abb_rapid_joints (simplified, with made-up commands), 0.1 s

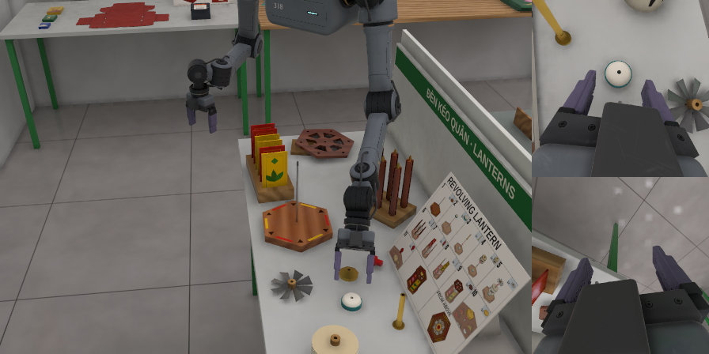R joints -23 17 -15 121 67 -100 -45, 260 -293 132, 0 0 -100, 0 -100 0, 94. L joints 5 13 16 67 0 -32 16, 546 528 61, 62 34 -71, 49 -87 0, 72. Torso joints 607. Base. Camera 1537 1066 1080, -65 -54 -54, -63 78 -2
T_ROB_R: MoveAbsJ [-23.1,17.2,-15.2,121.1,66.6,-100.0,-45.3], v10, fine, tool0;
T_ROB_R: g_MoveTo 94.0;
T_ROB_L: MoveAbsJ [4.9,13.2,16.0,67.3,0.3,-32.0,16.0], v10, fine, tool0;
T_ROB_L: g_MoveTo 72.0;
Set_torso [607.1];
Set_base [0.0,0.0,0.0];

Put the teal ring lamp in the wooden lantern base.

T_ROB_R: MoveAbsJ [-23.0,17.2,-15.2,121.1,66.5,-100.1,-45.2], v10, fine, tool0;
T_ROB_L: MoveAbsJ [7.1,13.5,15.6,63.3,0.8,-30.2,15.9], v200, fine, tool0;
T_ROB_L: g_MoveTo 65.0;
